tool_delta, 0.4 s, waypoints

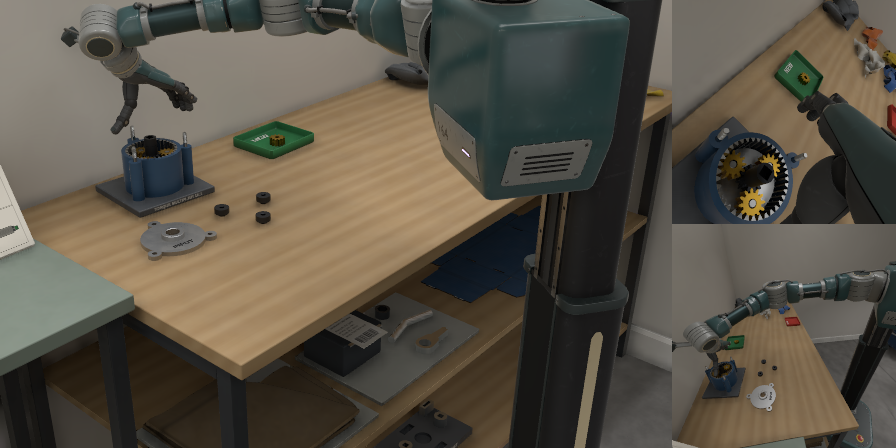R -345 586 1564, 0 100 -1, 56 1 83, 96, tips 15 -35 107, 21 130 107, 4 129 109, -13 129 106, -30 123 85. Base. Camera 731, 0 45 89, 100 -1 0

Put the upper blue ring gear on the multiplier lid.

R499498499505497438500t500503502i500498501m500498501r500498502l500500501 B500500500
